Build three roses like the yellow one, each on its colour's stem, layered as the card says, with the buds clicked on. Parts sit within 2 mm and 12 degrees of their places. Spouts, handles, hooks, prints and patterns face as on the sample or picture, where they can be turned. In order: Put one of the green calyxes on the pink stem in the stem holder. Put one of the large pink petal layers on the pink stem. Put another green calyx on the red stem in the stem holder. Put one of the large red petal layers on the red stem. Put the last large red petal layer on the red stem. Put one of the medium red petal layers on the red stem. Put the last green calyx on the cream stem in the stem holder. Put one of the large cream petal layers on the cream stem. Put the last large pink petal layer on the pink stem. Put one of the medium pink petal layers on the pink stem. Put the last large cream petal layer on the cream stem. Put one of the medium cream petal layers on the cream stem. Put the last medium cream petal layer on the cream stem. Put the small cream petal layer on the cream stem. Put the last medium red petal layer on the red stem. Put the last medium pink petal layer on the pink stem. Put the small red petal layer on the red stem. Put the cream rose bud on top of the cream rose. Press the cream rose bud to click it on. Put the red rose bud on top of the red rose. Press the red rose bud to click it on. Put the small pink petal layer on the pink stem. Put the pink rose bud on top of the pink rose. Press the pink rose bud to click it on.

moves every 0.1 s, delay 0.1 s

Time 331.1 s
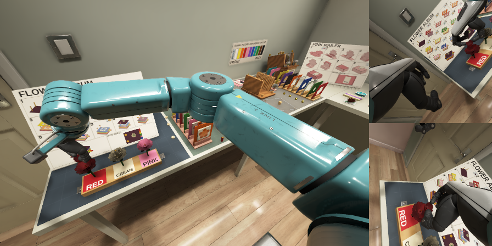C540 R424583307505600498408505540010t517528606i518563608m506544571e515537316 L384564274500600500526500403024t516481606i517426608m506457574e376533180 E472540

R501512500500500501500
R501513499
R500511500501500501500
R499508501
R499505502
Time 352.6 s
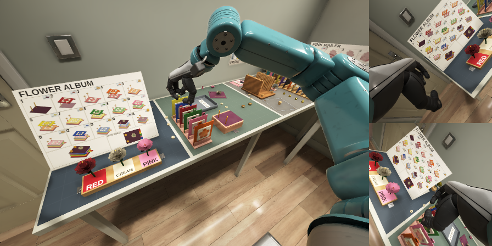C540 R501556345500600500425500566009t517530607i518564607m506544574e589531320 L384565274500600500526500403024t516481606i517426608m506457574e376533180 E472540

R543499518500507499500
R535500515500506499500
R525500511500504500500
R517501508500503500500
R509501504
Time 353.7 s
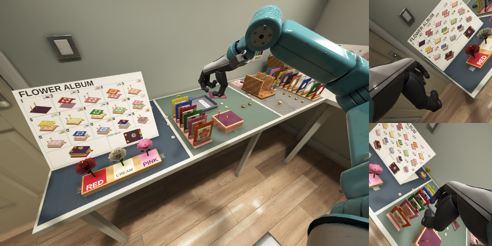C540 R525556354500600500434500575009t517530607i518564607m506544574e604534311 L384565274500600500526500403024t516481606i517426608m506457574e376533181 E472540

B504476514
B505468518
B506461521
B507454525
B508448529
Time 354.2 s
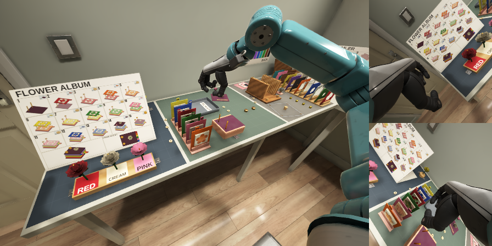C540 R525556354500600500434500575009t517530607i518564607m506544574e604534311 L384565274500600500526500403024t516481606i517426608m506457574e376533181 E472540

B509444532
B510440534
B511437535
B511434537
B511433538
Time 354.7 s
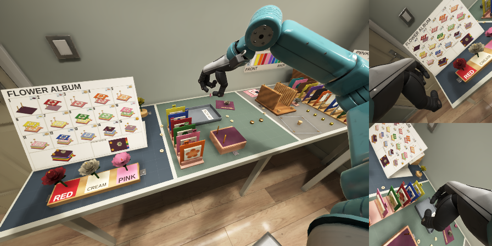C540 R524556354500600500434500575009t517530607i518564607m506544574e604534311 L384565274500600500526500403024t516481606i517426608m506457574e376533181 E472540

B511432538
B511433537
B511435537
B511438535
B510442533
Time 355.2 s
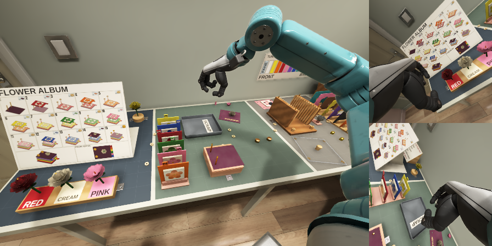C540 R524556354500600500434500575009t517530607i518564607m506544574e603534311 L384564274500600500526500403024t516481606i517426608m506457574e376533180 E472540

B509446530
B508451527
B506457524
B505464521
B504472516
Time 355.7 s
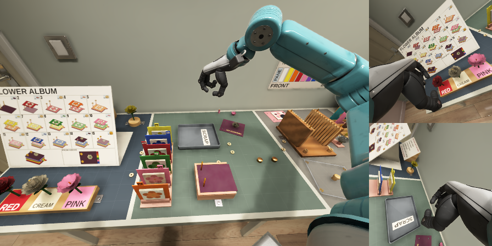C540 R524556354500600500434500575009t517530607i518564607m506544574e603534311 L384564274500600500526500403024t516481606i517426608m506457574e376533180 E472540

B503480512
B502487507
hold
hold
hold
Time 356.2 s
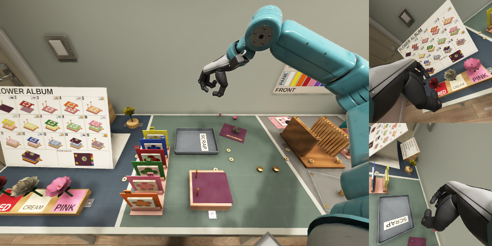C540 R524556354500600500434500575009t517530607i518564607m506544574e603534311 L384564274500600500526500403024t516481606i517426608m506457574e376533180 E472540

hold
hold
R500501500 L500501500
R499506501e496514504 L499506501e499512503
R499515501e494530509 L500515501e496528507
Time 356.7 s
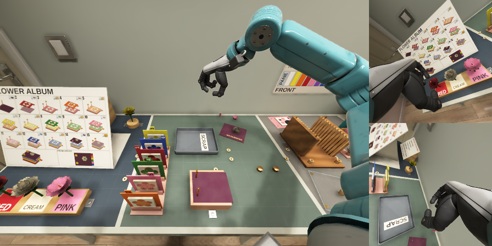C540 R524556354500600500434500575009t517530607i518564607m506544574e604534311 L384565274500600500526500403024t516481606i517426608m506457574e376533180 E472540

R499524502499500499500e493541511 L499524502499500500500e495539508
R500526501e493542510 L499526501e495539507
R501523500500500500500e494539509 L500523499e496536505
R501518499e493536509 L501517499e496533505
R500509499e493528508 L501509499e497525505
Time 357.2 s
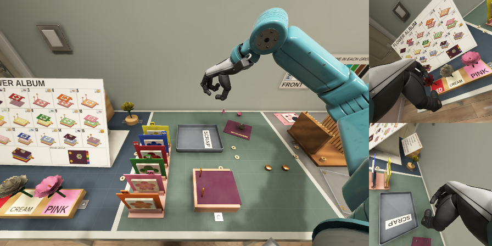C540 R527557350500600500434501575009t517530607i518564607m506544574e603543312 L386566269500600499526500403024t516481606i517426608m506457574e376541179 E472540

R501501498e495515505 L501501499501500500500e499513503
R501498498501500500500
hold
hold
hold
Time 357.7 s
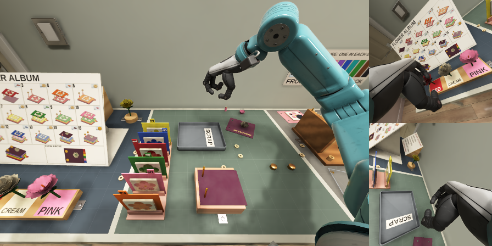C540 R528555348500600501434499575009t517530607i518564607m506544574e602547312 L387563267499600501526501403024t516481606i517426608m506457574e377543178 E472540

R507503506499498500500t500496499i499503500
R516505514499495500500t500492501i499507500
R527511523499492500500i499507500
R534516528499490499500t499495500
R537520531499490499500
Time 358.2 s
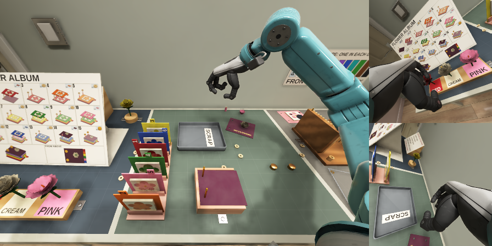C540 R534557353500600499429501571018t517524607i517570607m506544574e606547309 L387564267500600500526501403024t516481606i517426608m506457574e377543178 E472540

R537522531500490499500
R536524531500489499500
R536525530500489499500
R535526530499490498500
R534527529500490498500
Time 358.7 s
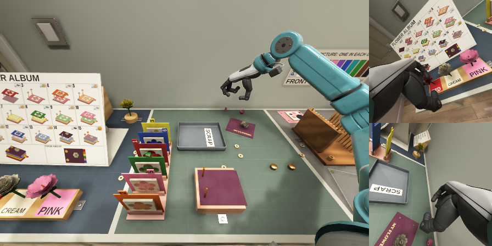C540 R554569370502600498417503556021t516522606i517572607m506544574e610548305 L387564267500600501526501403024t516481606i517426608m506457574e377543178 E472540

R533529528500490498500
R532529527500490498500
R527527523500492499500
R521524518500494499500
R515519512500495499500
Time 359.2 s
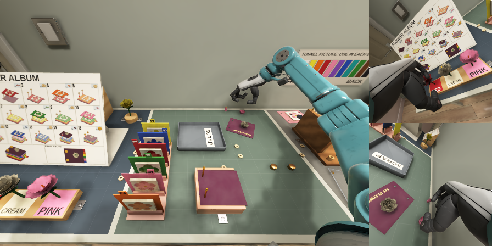C540 R571584384503600497409504541021t516522606i517572607m506544574e602552311 L387564267500600500526501403024t516481606i517426608m506457574e377543178 E472540

R509515508
R504508504500499499500
hold
hold
R500500500
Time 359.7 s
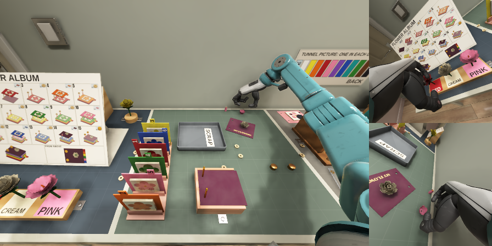C540 R575590388505600497407505536021t516522606i517572607m506544574e597553314 L387564267500600500526501403024t516481606i517426608m506457574e377543178 E472540

hold
hold
hold
R500507501501500500500
R499514502
R499516502501500500500
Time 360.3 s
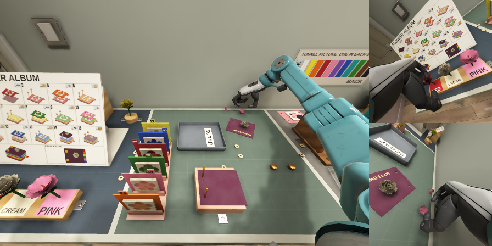C540 R575592388505600498407505536021t516522606i517572607m506544574e597553314 L387564267500600500526501403024t516481606i517426608m506457574e377543178 E472540

R500515501
R501512500
R500508500
R500504500
hold
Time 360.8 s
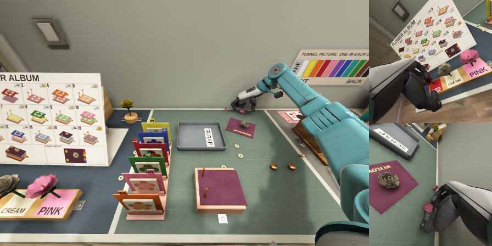C540 R575598388505600499407505536021t516522606i517572607m506544574e597556314 L387564267500600500526501403024t516481606i517426608m506457574e377543178 E472540

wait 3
R499500500t501505500i500495500
hold
hold
Ri501495500
Rt500501500
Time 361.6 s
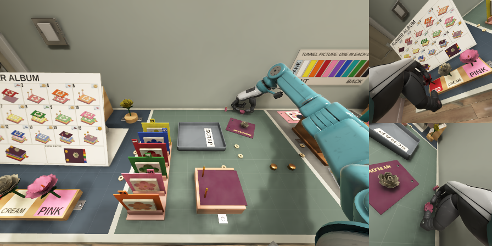C540 R575598388505600499407505536014t517526606i517567608m506544574e597556314 L387564267500600500526501403024t516481606i517426608m506457574e377543178 E472540

Rt500501500
Rt500503500i500498500
Rt500501500i500499500
Rt500500499m500500499
Ri500498499m500500498
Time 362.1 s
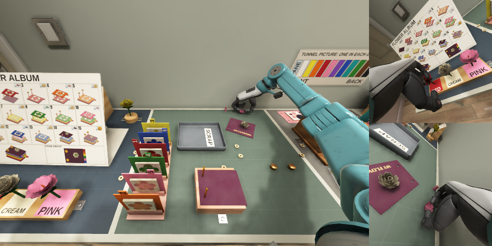C540 R575598388505600499407505536011t517528607i518564608m506544574e597556314 L387564267500600500526501403024t516481606i517426608m506457574e377543178 E472540

Rt500501499i500497499m500500497
hold
Rt500501500m500500498
hold
R500497500
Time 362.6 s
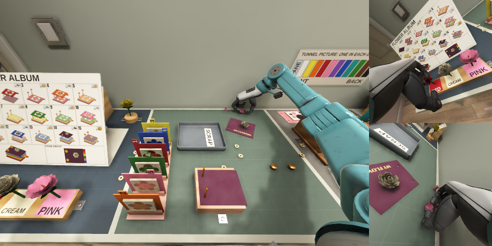C540 R575598388505600499407505536010t517528606i518563608m506544571e597556314 L387564267500600500526501403024t516481606i517426608m506457574e377543178 E472540

R500493500
R500489500
R499487499500500499500
R494484496
R486482491500498500500e508494495
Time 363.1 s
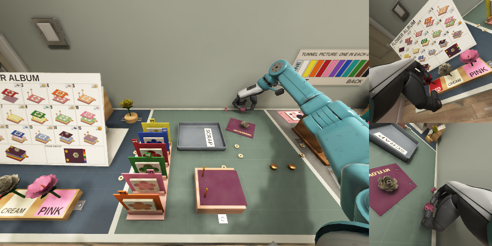C540 R575594388505600499407505536010t517528606i518563608m506544571e597555314 L387564267500600500526501403024t516481606i517426608m506457574e377543178 E472540

R473480483500496500500
R463477475500495500500
R457477471499494500500
R456477471499494501500
R455478471500494501500
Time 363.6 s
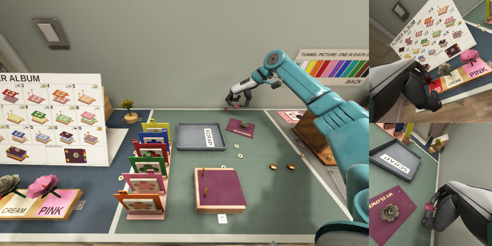C540 R557583377506600499404506529010t517528606i518563608m506544571e602554311 L387564267500600500526500403024t516481606i517426608m506457574e377544178 E472540

R455479471500494501500
R455479471499494501500
R455479471499494501500e488498509
R455480471500494500500e485497511
R456480471500494500500
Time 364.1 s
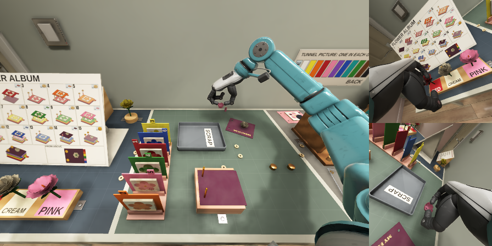C540 R536572363506600499402506519010t517528606i518563608m506544571e599553313 L387564267500600500526500403024t516481606i517426608m506457574e377544178 E472540

R455480471499494501500
R455480471499494501500
R455481470500494500500
R455482470500494500500
R455482471500494501500
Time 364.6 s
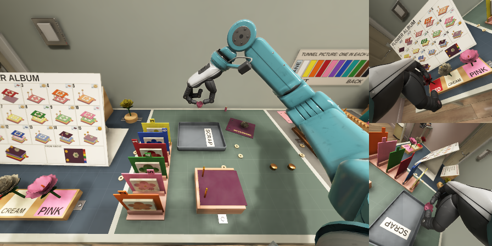C540 R512562347506600500401506508010t517528606i518562608m506544571e585552321 L387564267500600500526501403024t516481606i517426608m506457574e377543178 E472540

R455483471500494501500
R454484470500494500500
R453487469500493500500
R453491469499493501500e459490504
R453496469499494501500e460491501
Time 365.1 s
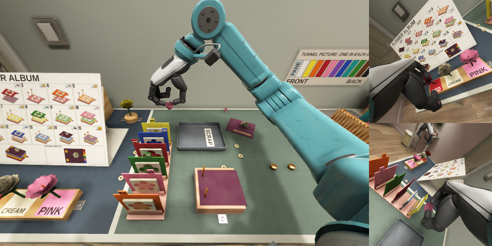C540 R488553331506600501400506497010t517528606i518562608m506544571e564548326 L387564267500600500526500403024t516481606i517426608m506457574e377543178 E472540

R453500469500494500500
R452503469500494500500
R452506469500493501500
R453508470500493501500
R454511470500494501500
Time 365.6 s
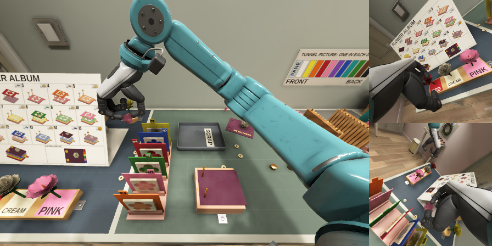C540 R462553315506600501401506485010t517528606i518562608m506544571e541545325 L387564267500600500526500403024t516481606i517426608m506457574e377544178 E472540

R454514470500494501500
R454516470500494501500
R454517470500494501500
R455517470500494500500e465494480
R456517470500494500500e470484481
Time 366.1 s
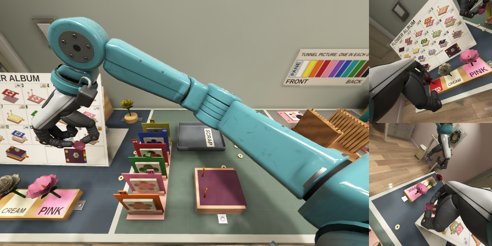C540 R437561299506600501404506474010t517528606i518562608m506544571e519545317 L387564267500600500526500403024t516481606i517426608m506457574e377544178 E472540

R462515475501495501500e475482482
R469514480500496501500e480485484
R478512486500497501500e487488488 L500500500
R486510492500498501500e491492492
R493505496e496496496
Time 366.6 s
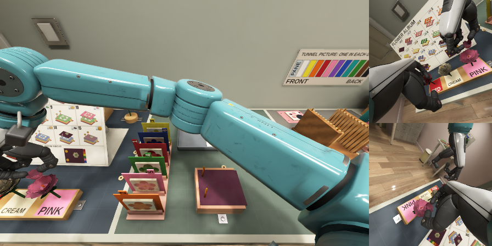C540 R419569286506600502406506466010t517528606i518562608m506544571e506537307 L387564267500600500526500403024t516481606i517426608m506457574e377543178 E472540

hold
R500500501
hold
hold
hold
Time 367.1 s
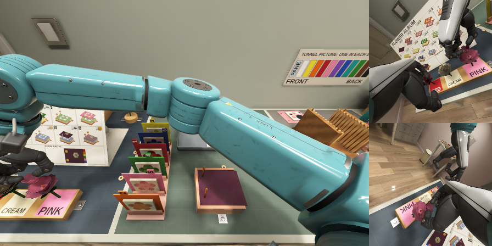C540 R417570285505600502407506465010t517528606i518562608m506544571e505536306 L387564267500600500526501403024t516481606i517426608m506457574e377543178 E472540

hold
R501505500
R501510500e503501503
R501512500499500500500e503500503
R501510500e502499502
R500507500e501498501
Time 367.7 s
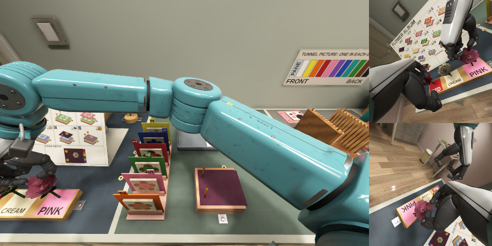C540 R418573285505600502407505465010t517528606i518562608m506544571e506537307 L387564267500600500526500403024t516481606i517426608m506457574e377543178 E472540

R498505500e500497500
R498504501e501497500
R500504500e501497500
R501504500e502496501
R500504500e500497500
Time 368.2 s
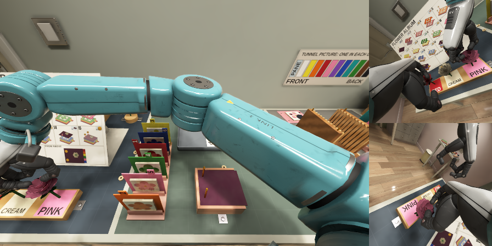C540 R417576285505600501407505465010t517528606i518562608m506544571e507535307 L387564267500600500526501403024t516481606i517426608m506457574e377543178 E472540

Re500498500
R500501500
hold
hold
hold
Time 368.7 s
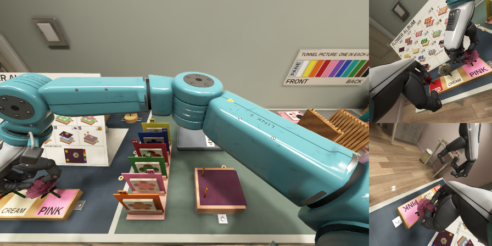C540 R417577285505600501407505465010t517528606i518562607m506544571e507534308 L387564267500600500526501403024t516481606i517426608m506457574e377543178 E472540

hold
hold
Ri500499500
hold
R500500500t500499500i500501500
Rt500498500i500502500
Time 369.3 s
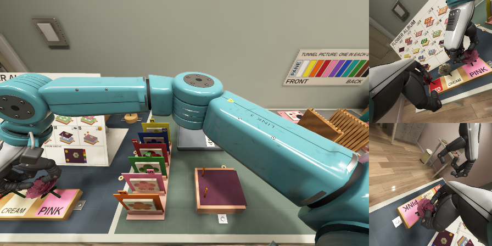C540 R417577285505600501407505465010t517528606i518562608m506544571e507534308 L387564267500600500526501403024t516481606i517426608m506457574e377543178 E472540

Rt500497501i500503500
Rt500497501i500503500
Rt499494501i499508500m500500501
Rt499492501i498510500m500500502
Ri498510500m500500503
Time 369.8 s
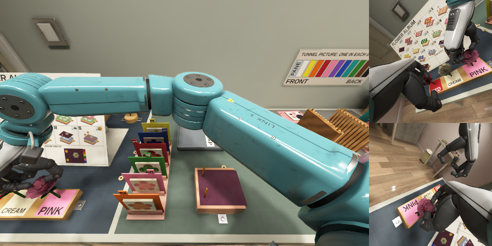C540 R417577285505600501407505465018t517523607i518568607m506544571e507534308 L387564267500600500526501403024t516481606i517426608m506457574e377543178 E472540

Rt500499499i499503500
Rt500502499i500499500
Rt500503499m500500501
R500499500
R500497500
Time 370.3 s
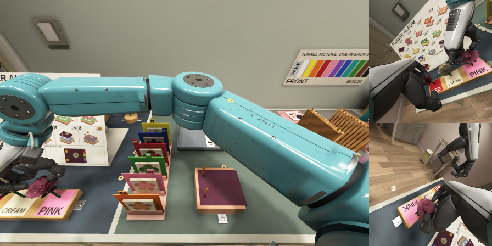C540 R417577285505600501407505465022t516521606i517572607m506544574e507534308 L387564267500600500526501403024t516481606i517426608m506457574e377543178 E472540

R500495500
R500493500
R500491500
R500488500
R501486501e501487499
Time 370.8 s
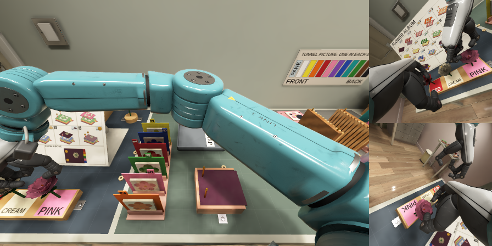C540 R417574285505600501407505465021t516522606i517572607m506544574e507533307 L387564267500600500526501403024t516481606i517426608m506457574e377543178 E472540

R506485506e508483503
R513485513501501501500e514484509
R524485524502503501500e526492518
R533485534502504501500
R538486539502504501500
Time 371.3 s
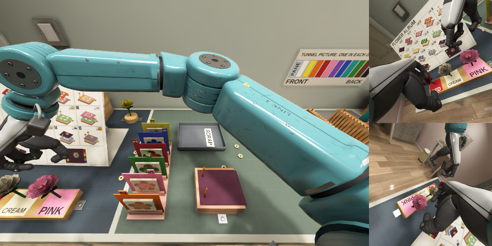C540 R425566293504600503406505468021t516522606i517572607m506544574e513527311 L387564267500600501526501403024t516481606i517426608m506457574e377544178 E472540

R540487539503504501500
R540488538503505501500
R540489538503505501500e543495515
R541489538503504501500e542496512
R541489537503504501500e541497509
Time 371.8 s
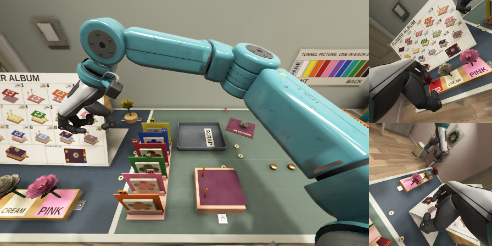C540 R446559314501600508403503476021t516522606i517572607m506544574e535525322 L387564267500600500526501403024t516481606i517426608m506457574e377543178 E472540

R541490536503505500500e540499506
R542491536503505500500e539500504
R543494537503504500500e539501502
R543497537503504501500
R543501536503504501500
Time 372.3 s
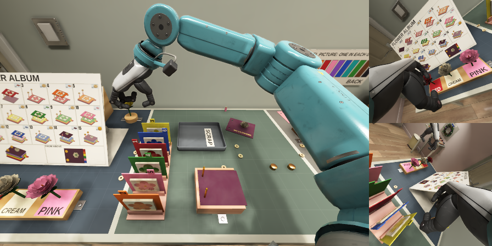C540 R468555333501599514401503484021t516522606i517572607m506544574e557525325 L387564267500600500526501403024t516481606i517426608m506457574e377543178 E472540

R543505535503505500500
R543510534503505500500
R543514533503504500500e534511494
R543516533503504500500e533509492
R543516533504505500500
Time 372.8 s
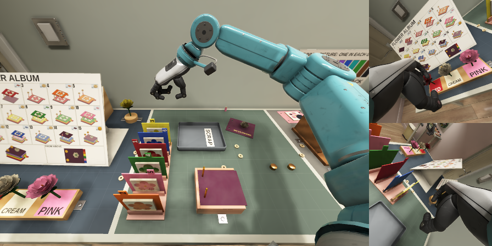C540 R491559352501598519400502492021t516522606i517572607m506544574e577530323 L387564267500600501526501403024t516481606i517426608m506457574e377543178 E472540

R543517532504505500500
R543517531503504501500
R544517531503504501500
R544518531503504500500
R544519530503505500500e519506490
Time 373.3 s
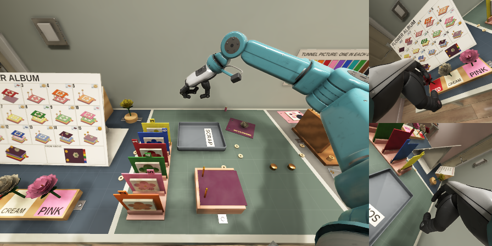C540 R515568369501597525400501500021t516522606i517572607m506544574e592537318 L387564267500600501526501403024t516481606i517426608m506457574e377543178 E472540

R544519529503505500500e517505490
R544518529504504500500e514507491
R545519528504504500500e512506492
R545521528503504500500
R543521527503504499500
